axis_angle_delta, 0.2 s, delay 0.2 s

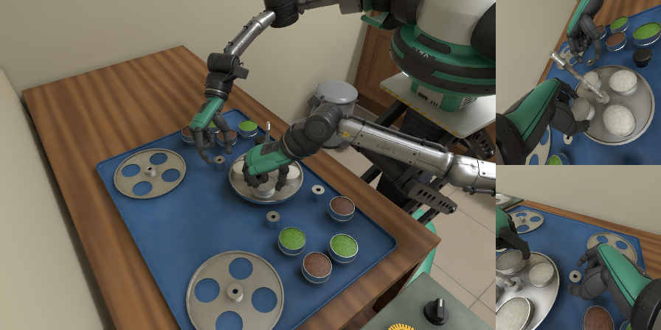R 611 -109 870, -10 49 -87, 98 17 -1, 26, tips 15 18 124, 15 75 125, 6 43 74, -10 40 66, -22 39 59. L 562 35 878, -1 0 -100, -76 65 1, 31, tips 15 -15 124, 15 -77 125, 6 -45 63, -10 -42 56, -22 -42 51. Camera 814 461 1410, -32 -64 -69, -89 45 -1

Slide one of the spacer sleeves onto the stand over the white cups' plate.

right position: 0.0 0.1 -1.9; rotation: 0.65 -0.73 -0.23 0.1; gripper: 1.7; thumb: 0.0 0.8 0.0; index: 0.0 -0.8 0.0; middle: 0.0 0.1 0.0; ring: 0.0 0.0 -0.1; little: 0.1 0.0 0.1
left position: 0.1 -0.1 -0.8; gripper: 1.7; thumb: 0.0 -0.2 0.0; index: 0.1 0.2 0.0; middle: 0.0 0.0 0.0; ring: 0.0 0.0 0.0; little: 0.1 0.0 0.1
